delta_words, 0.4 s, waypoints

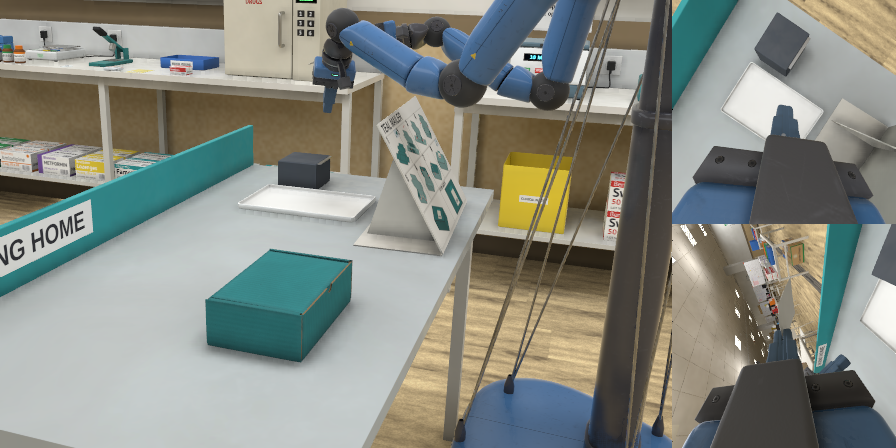R 39 172 1981, -98 20 -1, 20 98 -6, 0. L -13 297 1835, -14 87 47, 99 10 10, 0. Base. Camera 546, 1 31 95, 100 -2 0

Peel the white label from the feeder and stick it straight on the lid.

R left 1 near 2 tipaway 0 close 1 L near 1 tipaway 0 B491532497
